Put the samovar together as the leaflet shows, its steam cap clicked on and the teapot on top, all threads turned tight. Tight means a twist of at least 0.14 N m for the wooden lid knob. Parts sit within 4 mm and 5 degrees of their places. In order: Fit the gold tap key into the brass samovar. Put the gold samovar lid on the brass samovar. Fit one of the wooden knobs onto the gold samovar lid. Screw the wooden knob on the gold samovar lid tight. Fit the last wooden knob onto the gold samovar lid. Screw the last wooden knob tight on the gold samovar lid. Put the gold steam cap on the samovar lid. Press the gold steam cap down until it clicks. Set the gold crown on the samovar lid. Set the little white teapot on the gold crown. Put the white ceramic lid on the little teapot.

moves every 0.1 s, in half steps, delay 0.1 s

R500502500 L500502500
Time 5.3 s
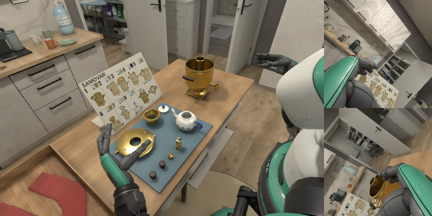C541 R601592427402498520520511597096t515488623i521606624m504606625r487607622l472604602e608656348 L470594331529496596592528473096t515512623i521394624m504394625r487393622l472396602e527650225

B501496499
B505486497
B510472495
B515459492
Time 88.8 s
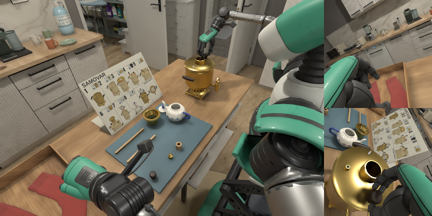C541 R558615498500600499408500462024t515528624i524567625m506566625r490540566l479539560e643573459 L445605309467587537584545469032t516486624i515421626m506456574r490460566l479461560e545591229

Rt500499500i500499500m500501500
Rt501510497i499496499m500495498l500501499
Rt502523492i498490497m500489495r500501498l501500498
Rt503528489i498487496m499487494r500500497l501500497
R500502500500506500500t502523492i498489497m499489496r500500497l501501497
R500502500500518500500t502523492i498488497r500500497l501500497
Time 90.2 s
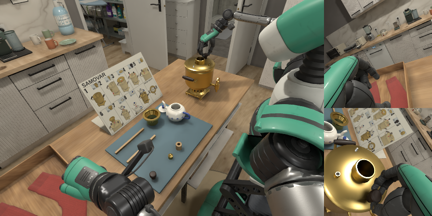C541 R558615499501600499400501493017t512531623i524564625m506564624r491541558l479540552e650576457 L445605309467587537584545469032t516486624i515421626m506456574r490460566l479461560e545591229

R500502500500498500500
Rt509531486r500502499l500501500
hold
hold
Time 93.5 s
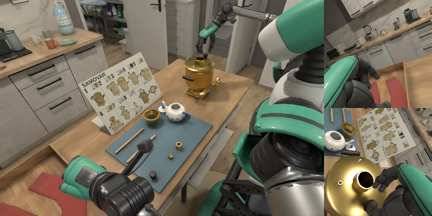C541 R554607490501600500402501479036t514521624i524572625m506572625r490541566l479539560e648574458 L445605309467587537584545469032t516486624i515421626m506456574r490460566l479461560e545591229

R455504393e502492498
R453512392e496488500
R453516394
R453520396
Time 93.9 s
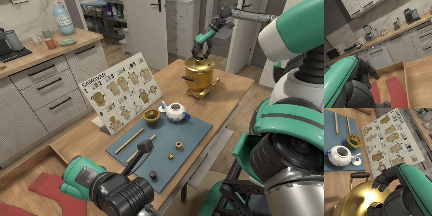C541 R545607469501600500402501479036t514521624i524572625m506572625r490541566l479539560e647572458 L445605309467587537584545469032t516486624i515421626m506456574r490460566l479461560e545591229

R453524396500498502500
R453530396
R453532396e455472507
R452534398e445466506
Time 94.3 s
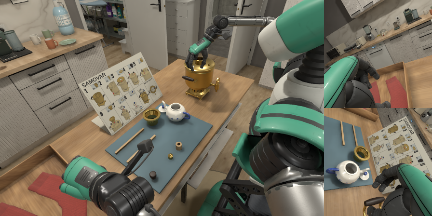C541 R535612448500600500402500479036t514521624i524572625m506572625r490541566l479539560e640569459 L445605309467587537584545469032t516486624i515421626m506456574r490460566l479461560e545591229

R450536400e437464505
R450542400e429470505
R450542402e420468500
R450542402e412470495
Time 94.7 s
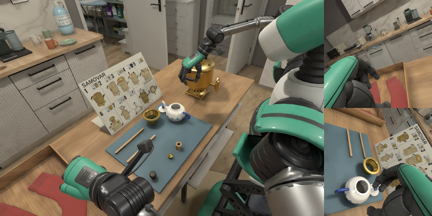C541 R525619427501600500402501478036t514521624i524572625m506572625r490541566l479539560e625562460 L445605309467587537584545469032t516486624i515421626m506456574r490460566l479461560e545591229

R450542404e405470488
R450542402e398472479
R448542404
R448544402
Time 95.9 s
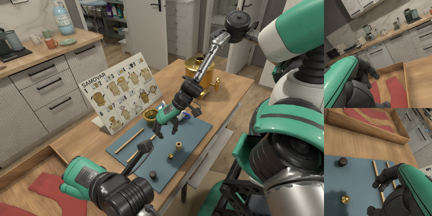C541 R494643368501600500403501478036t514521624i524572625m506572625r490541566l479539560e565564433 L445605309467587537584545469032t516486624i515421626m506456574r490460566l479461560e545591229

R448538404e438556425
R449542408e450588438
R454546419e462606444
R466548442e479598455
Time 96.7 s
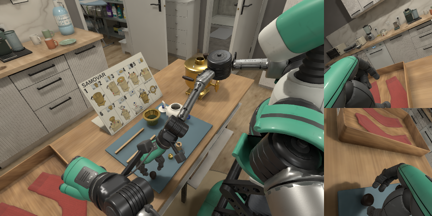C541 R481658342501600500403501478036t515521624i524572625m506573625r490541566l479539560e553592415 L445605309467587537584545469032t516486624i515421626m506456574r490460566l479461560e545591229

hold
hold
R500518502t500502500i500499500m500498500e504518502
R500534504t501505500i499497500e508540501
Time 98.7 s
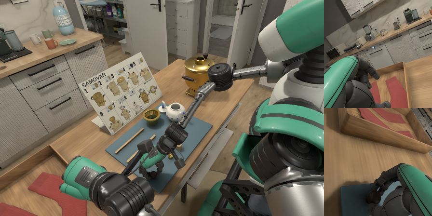C541 R481666343500600501403500478020t515527624i524563626m507562625r490540562l479539556e556604415 L445605309467587537584545469032t516486624i515421626m506456574r490460566l479461560e545591229

Rt501510498i499494498r500500497l500500498
R500492500t502512497i499493498l500500498
R500472500t502513497m499496498r500501497l500500498e504504504
R503454506t502512497l500501498e506502515
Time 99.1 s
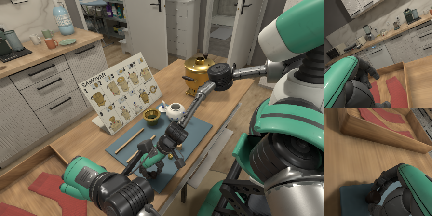C541 R480664343500600501403500478020t515527624i524563626m506562625r490541559l479540553e556604415 L445605309467587537584545469032t516486624i515421626m506456574r490460566l479461560e545591229

R510450521498500500500t501510498m500497499
R519450546500498500500i499493498r499501498l500501499
R529450569500494500500l500501499
R537454588500494500500r499501499
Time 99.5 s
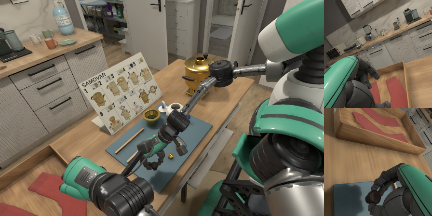C541 R484653351500600500403500476020t514527624i524563626m506561625r490542556l478541551e560603425 L445605309467587537584545469032t516486624i515421626m506456574r490460566l479461560e545591229

R540458597500494500500t502512497i498492498m500496499r500501499e553470588
R542462599500492498500t502514496m500496498e559468585
R542464599500492498500i498491497e566470579
R544466601500494498500e573474574
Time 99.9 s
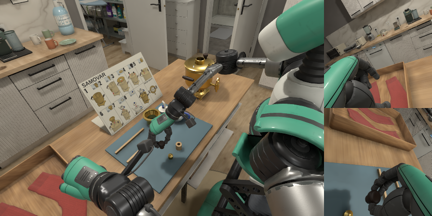C541 R492645370500600500404500471019t515528624i524564626m507561625r490543556l478542551e572598442 L445605309467587537584545469032t516486624i515421626m506456574r490460566l479461560e545590229

R544468601500494498500e577474569
R544468601500492498500e580474561
R544468601500492498500e583476553
R542466601500494500500e586476547
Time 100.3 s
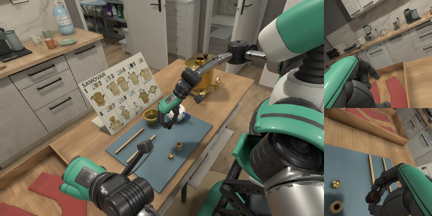C541 R501637390500600500406500467019t515528624i524563626m507561625r490543556l478542551e588594454 L445605309467587537584545469032t516486624i515421626m506456574r490460566l479461560e545590229

R542468601500494500500
R542466601500494498500
R542464599500492498500
R542464599500492498500
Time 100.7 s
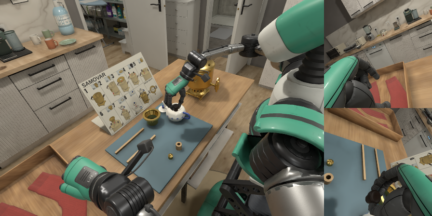C541 R510630411500600500407500463019t515528624i524563626m507561625r490543556l478542551e605590461 L445605309467587537584545469032t516486624i515421626m506456574r490460566l479461560e545591229

R542464599500494498500
R542462599500494498500
R542460597500494498500e562478507
R542460597500494500500e554478502
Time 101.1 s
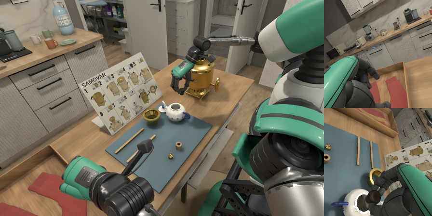C541 R518622431500600500409500459019t515528624i524563626m507561625r490543556l478542551e619588463 L445605309467587537584545469032t516486624i515421626m506456574r490460566l479461560e545591229

R542460597500494500500e544482501
R542462597500492498500t502509498i499493498m499498499e534484500
R542466597500492498500t502510498e528488499
R540462599500492500500t502511497i499492498m500497499
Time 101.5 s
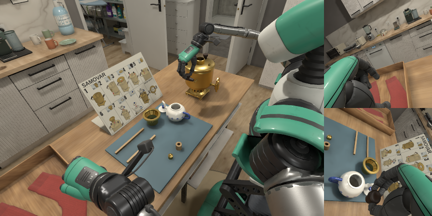C541 R527613450500600500411500454020t515528624i524564626m506561624r490543556l478542551e628585463 L445605309467587537584545469032t516486624i515421626m506456574r490460566l479461560e545591229

R542468601500494500500t501510498m500498500
R540476595500494498500i499493498
R537486584500496498500t501509498
R526500563500496498500t502510498i498492498m500497499
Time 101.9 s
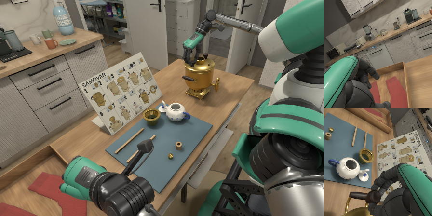C541 R535608469500600499413500451020t515528624i524564626m506562625r490543556l478542551e631584463 L445605309467587537584545469032t516486624i515421626m506456574r490460566l479461560e545591229

R514520536
R505524513
R502516502
R500506500
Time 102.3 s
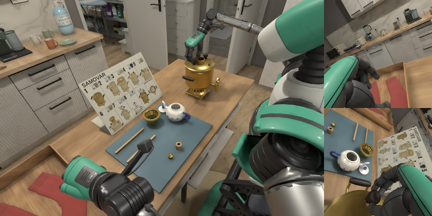C541 R537611474501600499414501450020t515528625i524564626m506561625r490543556l478542551e631585463 L445605309467587537584545469032t516486624i515421626m506456574r490460566l479461560e545591229

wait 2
R498504500
R496508498502500502500
R496512498
R498512500
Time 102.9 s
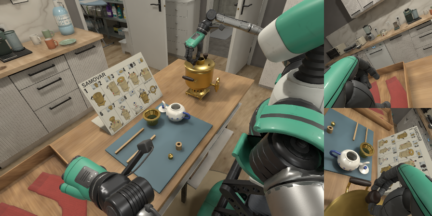C541 R536612474500600500413500450020t515528625i524564626m506561625r490543556l478542551e631585462 L445605309467587537584545469032t516486624i515421626m506456574r490460566l479461560e545591229

R500514500
R500514500t501510497m500498499
R500514500
R500514500
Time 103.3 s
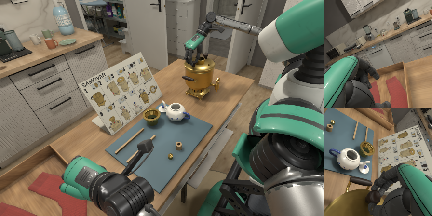C541 R536614474500600500413500450020t515527624i524563626m506561625r490543556l478542551e631586462 L445605309467587537584545469032t516486624i515421626m506456574r490460566l479461560e545591229

R500514500t501511497
R500502500t501513497
Ri499492497
hold
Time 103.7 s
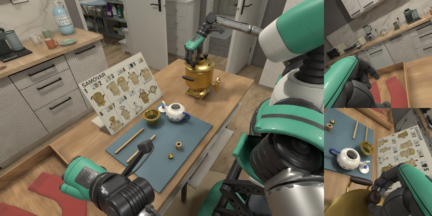C541 R536614474500600500413500450019t515528624i524563626m506561625r490543556l478542551e631586462 L445605309467587537584545469032t516486624i515421626m506456574r490460566l479461560e545591229

R500502500
hold
hold
R500502500500544500500t500509498i499492498m500499500
R502502500498588500500
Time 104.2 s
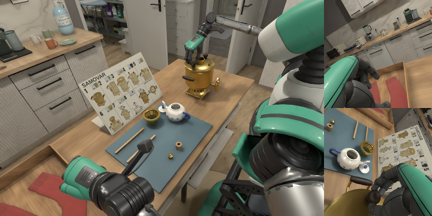C541 R536614474500600500413500451019t515528624i524563625m506561625r490543556l478542551e633586462 L445605309467587537584545469032t516486624i515421626m506456574r490460566l479461560e545591229

R506502499498612500500t501510498
R506502499500614500500t503512497m500497499
R504502498502616500500t505513497i498491498
R502504500502616500500i498491497m500496498
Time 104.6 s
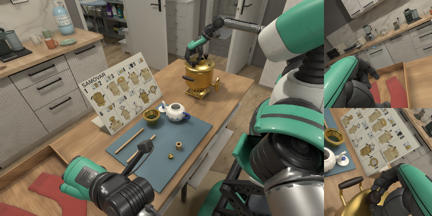C541 R537614474501600499403501525019t512528624i524563626m506562625r490543556l478542551e642584460 L446605309467587537584545469032t516486624i515421626m506456574r490460566l479461560e545591229

R502504498500616500500e457492511
R502502498500616500500
R500502498502616500500
R500502498502614498500
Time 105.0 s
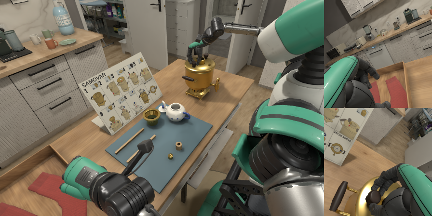C541 R538614474500600499450501587019t513528624i524563625m506561625r490543556l478542551e631584463 L445605309467587537584545469032t516486624i515421626m506456574r490460566l479461560e545591229

R502502498500604498500e401492504
R502502496500592498500t505514496m500497499e416474499
R500504496500584498500e428432492
R500506496498588496500e429398484
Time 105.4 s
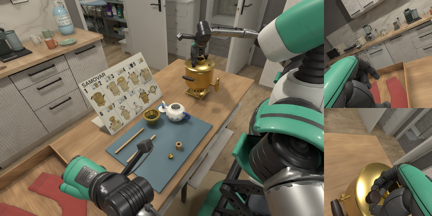C541 R538614473499600500517500599019t514529624i524563626m506561625r490543556l478542551e615579463 L445605309467587537584545469032t516486624i515421626m506456574r490460566l479461560e545591229

R500502498498594498500
R500502500500602498500t504512497i498489497m500496499e424396460
R500502500500610498500e420416453
R500502500500614500500e423432450
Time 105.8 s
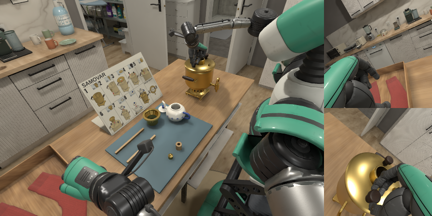C541 R538614473501600500575500567019t514529624i524564626m506561625r490543556l478542551e600559456 L445605309467587537584545469032t516486624i515421626m506456574r490460566l479461560e545590229

R498502500500612500500t503511497i498491497m500498499e430458454
R498502502500580500500t501505499i499496499m500499500
R500502502t500500499i500501500m500501500e479494488
Rt500499500i500501500m500501500e496494496
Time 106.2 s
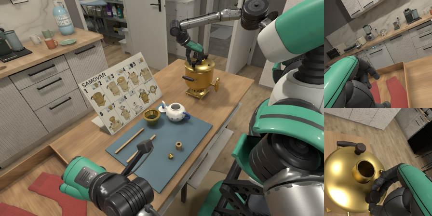C541 R537614473501600500600499507020t514527624i524563626m506561625r490543556l478542551e590554450 L445605309467587537584545469032t516486624i515421626m506456574r490460566l479461560e545591229

R502502498500500500500t501499500i500502500m500502500
Rt501498500i500503500m500503500
Rt501498500i500504500m500504500
Rt500498500
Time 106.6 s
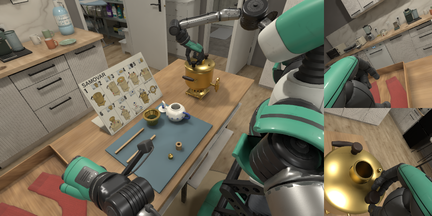C541 R537614473501600500600499506025t514525624i524566626m506564625r490543556l478542551e590554450 L445605309467587537584545469032t516486624i515421626m506456574r490460566l479461560e545591229

R500502500500496500500t500499500i500502500m500504500r500499502l500499501
R502500500500464500500t500501500r500499504l500499503
R502500502500420500500r500497505l501497504
R502498500500392500500r500499506l501499505e558464506
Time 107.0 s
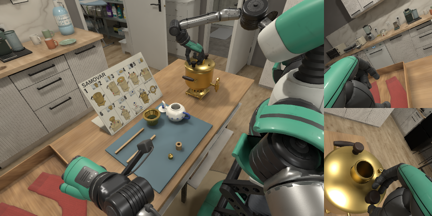C541 R537614473501600500597499522029t514524624i524569626m506568625r490541559l478540553e594552450 L445605309467587537584545469032t516486624i515421626m506456574r490460566l479461560e545591229

R500498500500384500500
R500498500500384500500r500500504l500500503
R500502500498384500500
R500502500498386500500r500500502l500500502e605528531
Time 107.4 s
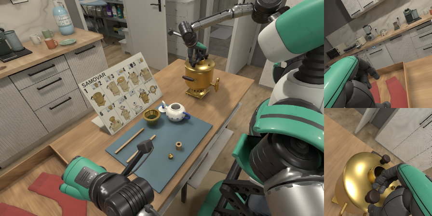C541 R537613473500600500551500586029t515525624i524569626m506568625r490540564l479539558e610549454 L445605309467587537584545469032t516486624i515421626m506456574r490460566l479461560e545591229

R500502500500386500500e611550532
R502502500500386502500r500500501
R502504500500384502500
R502502500500384502500
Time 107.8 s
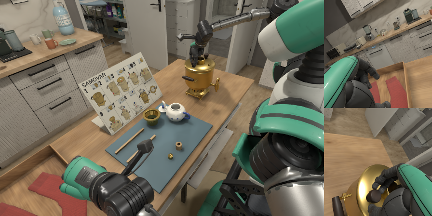C541 R537614473500600499473501596029t515525624i524569626m506568625r490540566l478539559e631560459 L445605309467587537584545469032t516486624i515421626m506456574r490460566l479461560e545590229

R502502500500384500500
R502504500500388500500
R502504502500392502500
R502504504498396502500
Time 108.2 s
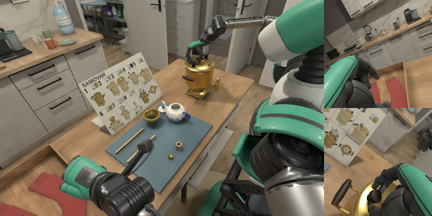C541 R537613473501600500412500548029t515525624i524569626m506569625r490540566l478539559e644570458 L445605309467587537584545469032t516486624i515421626m506456574r490460566l479461560e545590229

R502504504498398500500i499500500
R500506504498396500500t500503500i499494499m500501500
R500506502498392500500t500504500
R498506502498404502500i500494500
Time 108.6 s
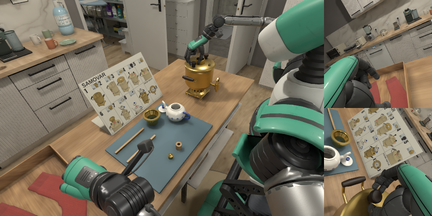C541 R538614473500600500402500479027t515526624i524567625m506569625r490540566l478539559e639571460 L445605309467587537584545469032t516486624i515421626m506456574r490460566l479461560e545590229

R498504500498442502500t500503500i500501500
R500502500500478500500t500501500i500501500m500499500
R502502500t501506498i500498499m500497499r500500499l501500499
Rt501511497i499494498m500494498r500500497l501500497
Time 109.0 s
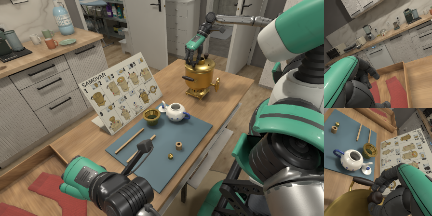C541 R538614474500600499416500446024t515528624i524566625m506569625r490540566l478539559e634571461 L445605309467587537584545469032t516486624i515421626m506456574r490460566l479461560e545590229

R500502500500504500500t501512496i499493498m500494498
R500504500500536500500t501511497r500500497
R500504498500576500500r500500497l500500498
R500502496500600500500l500500498e556502486
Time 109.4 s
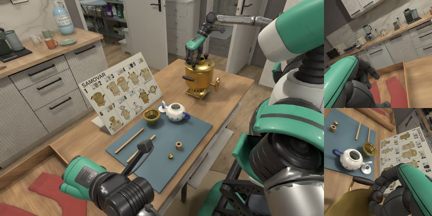C541 R537614474500600499408500460019t515531623i524564625m506567624r490540563l479539556e639572460 L445605309467587537584545469032t516486624i515421626m506456574r490460566l479461560e545590229

R500502496500604500500r500500497l500501498
R498504496500602500500r500500497l501501498
R496504498502602500500
R494504497502602500500i499494499m500495499r500501498l500501498e478472502
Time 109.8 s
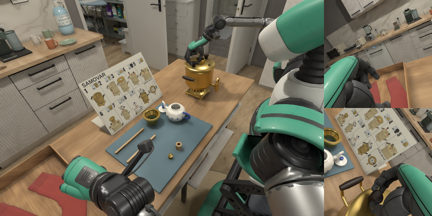C541 R537614473500600499404501529019t514531623i524564625m506567624r490540559l479540554e644572459 L446605309467587537584545469032t516486624i515421626m506456574r490460566l479461560e545590229

R494504497500608500500
R496504500500614500500
R496504502500618498500t503511497m500494498r499501499l500501499e407442502
R496504502500618498500
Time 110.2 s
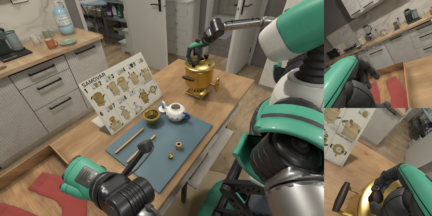C541 R537614473499600499450501587019t514531623i524563625m506567625r490541558l479541552e632563460 L446605309467587537584545469032t516486624i515421626m506456574r490460566l479461560e545590229

R498504502500618496500
R500504504500618496500t504511497r500501499e387464486
R500504504500618498500
R500504504500618498500e400486477
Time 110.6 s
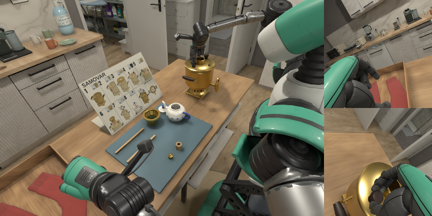C541 R536614474500600499529501596019t515531623i524563625m506567624r490542557l478542551e611556458 L445605309467587537584545469032t516486624i515421626m506456574r490460566l479461560e545590229

R502506502498616498500e406488472
R502506502498616498500e417488469
R502504502498616498500e429492468
R502504502500606498500t501508498i499496499m500497499e441494470
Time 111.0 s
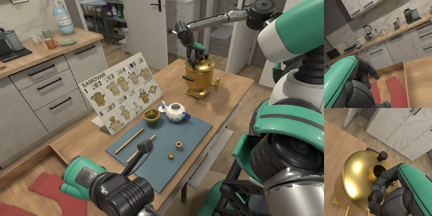C541 R536614474500600500589500545019t516531623i524563625m506567624r490542556l478542551e594555452 L445605309467587537584545469032t516486624i515421626m506456574r490460566l479461560e545590229

R502504502500568500500t500502500i500499500m500499500e464492478
Rt500499500i500501500m500501500
Rt501499500i500502500m500501500
Rt501498500i500502500m500502500
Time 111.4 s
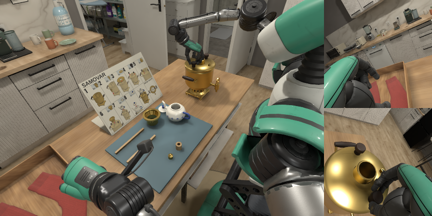C541 R536614475500600500600500506022t515529624i524564625m506568624r490542556l478542551e589554449 L445605309467587537584545469032t516486624i515421626m506456574r490460566l479461560e545591229

hold
R502502500500490500500i500501500
R500500498500450500500t500499500i500502500m500499500r500500501l500500501
R500498498500410500500i500503500r500500503l501498502
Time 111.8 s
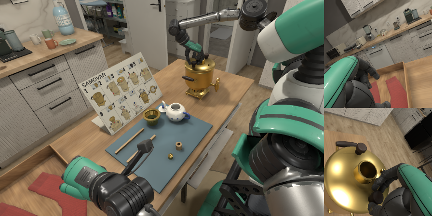C541 R537614475500600500598500519025t516528624i524566625m506569625r490542556l478542551e591553450 L445605309467587537584545469032t516486624i515421626m506456574r490460566l479461560e545591229

R500498496500388500500t499499500i500502500e561464509
R502498496500384500500t499498500r500500504l500499502
R503500494500384500500l500499502e585476513
R503502494500384500500r500500503e598506524
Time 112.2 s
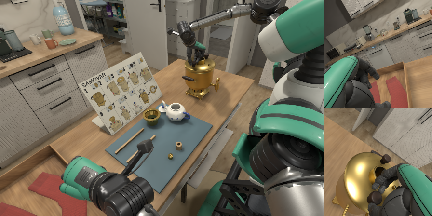C541 R537614474500600499555501583027t515526624i524568625m506568625r490542561l478540554e605548453 L445605309467587537584545469032t516486624i515421626m506456574r490460566l479461560e545590229

R502502496500386500500m500501501l500500502e609538534
R504502498500386500500r500500502l500500502
R506502499500386500500t500499501r500500502e614564522
R504502498500384500500l500500502
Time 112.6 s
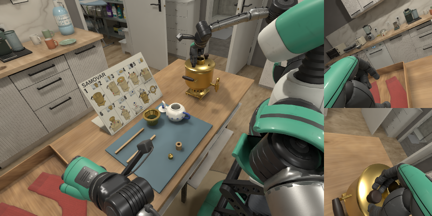C541 R537614473501600499478501598028t515525624i524568625m506569625r490542563l478540557e627557458 L445605309467587537584545469032t516486624i515421626m506456574r490460566l479461560e545591229

R504504500500384500500r500500502
R502502502500386502500r500499501l500500502
R502502502498390502500r500499501
R502504502498392500500l501500501
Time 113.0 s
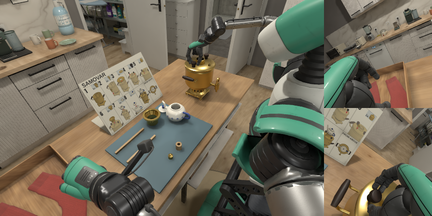C541 R538614473501600500415501552029t515525625i524568625m506569626r490541565l478540559e643569458 L445605309467587537584545469032t516486624i515421626m506456574r490460566l479461560e545591229

R502506502498396500500r500499501
R500506504498398502500t500502500m500499500l501499501
R500506504498396502500t500506500i500495500
R500506502498392500500t500506500
